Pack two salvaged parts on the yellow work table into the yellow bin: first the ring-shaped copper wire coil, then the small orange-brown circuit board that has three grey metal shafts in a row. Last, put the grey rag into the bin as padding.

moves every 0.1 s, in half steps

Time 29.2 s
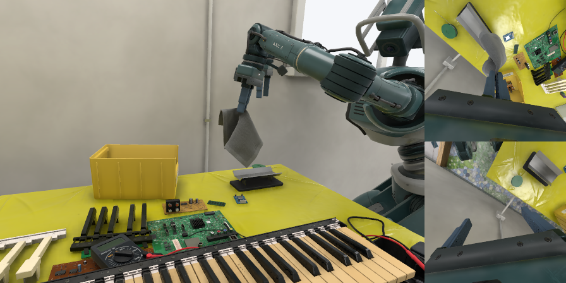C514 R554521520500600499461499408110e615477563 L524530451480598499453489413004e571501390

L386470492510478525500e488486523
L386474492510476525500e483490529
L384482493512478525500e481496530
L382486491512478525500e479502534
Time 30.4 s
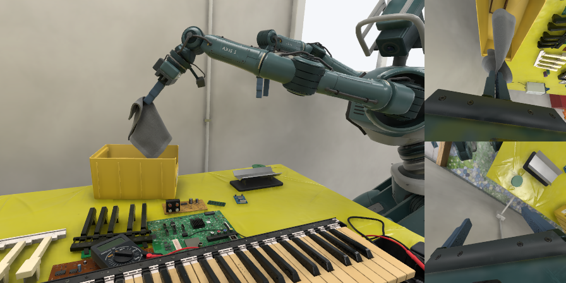C514 R554521520500600499461499408110e615477563 L453523444436577501500501400004e558501421

L460506498503492508500
L480504500
hold
L498500500500500502500
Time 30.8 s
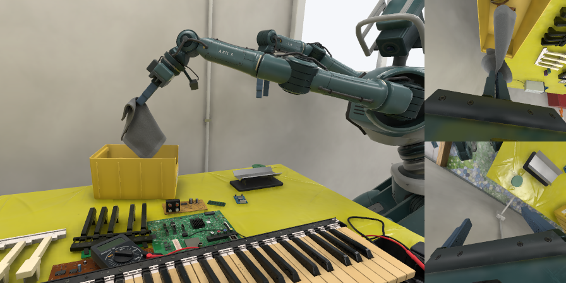C514 R554521520500600499461499408110e615477563 L450524443434575500502502400004e557501429

L500500500
hold
hold
hold
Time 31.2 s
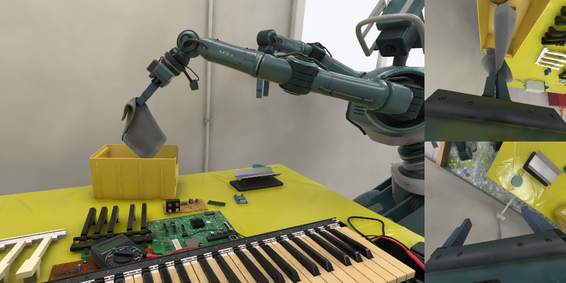C514 R554521520500600499461499408110e615477563 L450524443433574500502502400004e557501427

hold
L500500500500498500500
L500508500
L500528500
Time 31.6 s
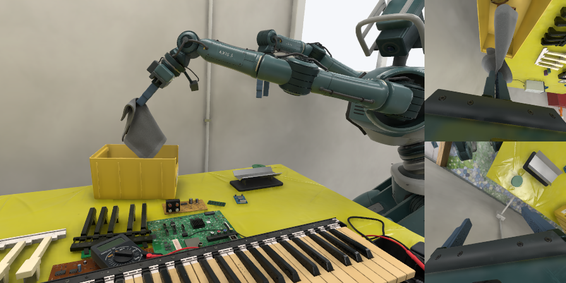C514 R554521520500600499461499408110e615477563 L450524444433574499503502400004e557501427

L498550500
L498568500
L500580500e501534472
L500584500
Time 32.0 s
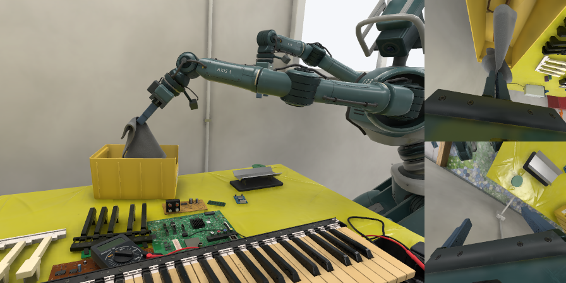C514 R554522520500600499461499408110e615477563 L449540444433574499503502400004e557508422

L500584500
L498584500
L498580500
L500570500
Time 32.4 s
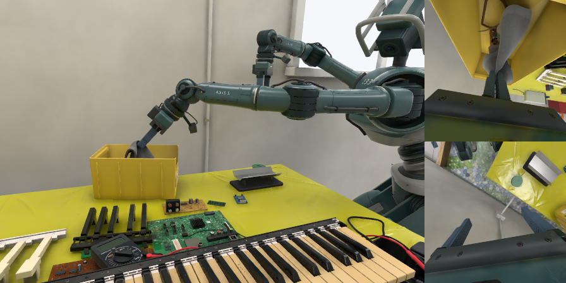C514 R553521520500600499461499408110e615477563 L449558444433575500502502400004e557516420

L500556500
L500542500
L500530500
L500514500
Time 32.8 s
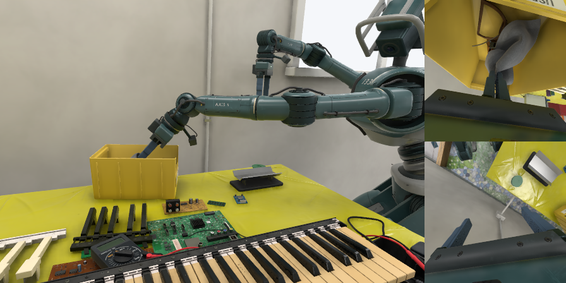C514 R553521520500600499461499408110e615477563 L449566444433575500502502400004e557521420

hold
hold
hold
L500500500500500500540
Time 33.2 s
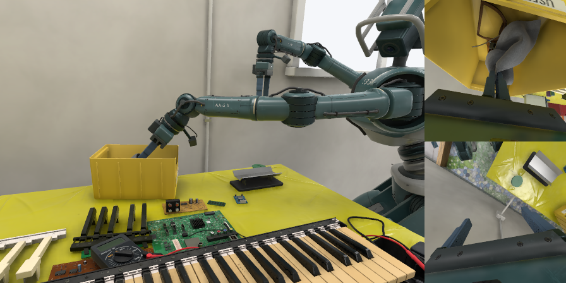C514 R554521520500600499461499408110e615477563 L449566444433575500502502400004e557521420

L500500500500500500540
L500500500500498500536
hold
L500500500500500500500
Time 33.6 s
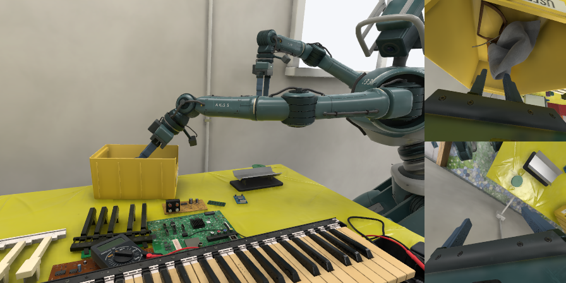C514 R554521520500600499461499408110e615477563 L449566444433575499503502400041e557521420

hold
hold
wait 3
L502480500
L508458501500500500540
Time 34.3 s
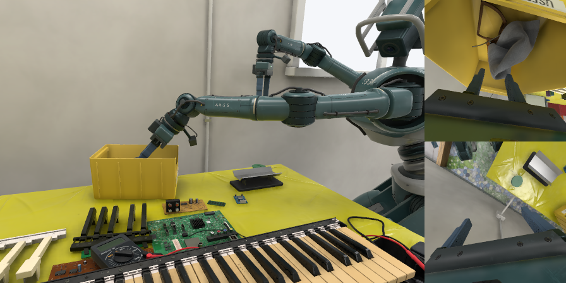C514 R553521520500600499461499408110e615477563 L450565444433575500503502400045e557520420

L528440499500500500540e511466451
L551434495500500500540
L569442492500500500540
L577452495500500500540
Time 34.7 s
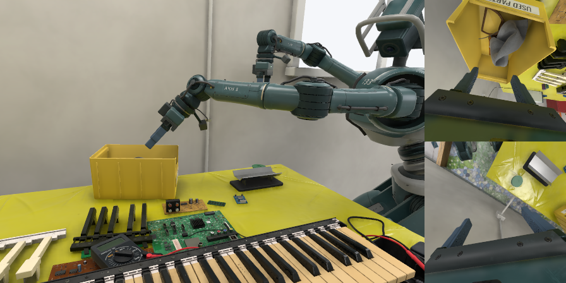C514 R554521520500600499461499408110e615477563 L459552443433574500503502400077e561514406

L573462497500500500534
L562470498
L545478496
L530486497
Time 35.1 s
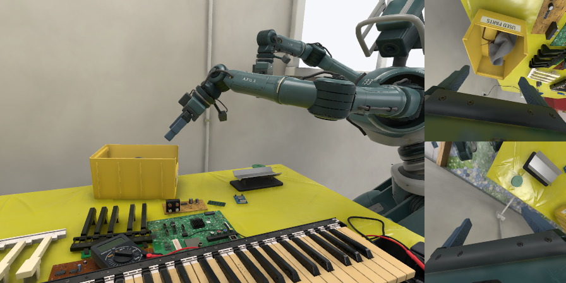C514 R554521520500600499461499408110e615477563 L473546442433574500503502400110e567512395

L516492499
hold
hold
hold
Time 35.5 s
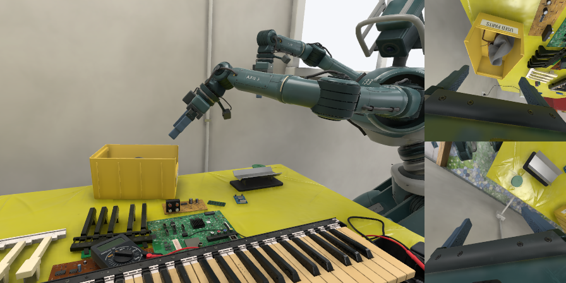C514 R554521520500600499461499408110e615477563 L475545442433575500503502400110e568512394

hold
hold
hold
hold
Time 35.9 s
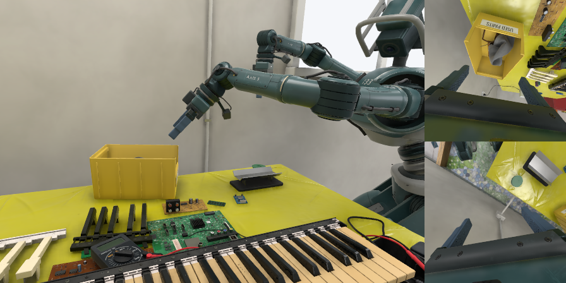C514 R554521520500600499461499408110e615477563 L475545442433575500503502400110e568512394

hold
hold
hold
hold
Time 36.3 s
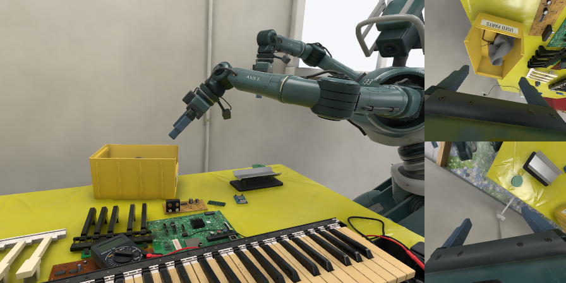C514 R554521520500600499461499408110e615477563 L475545442433575500503502400110e568512394

done
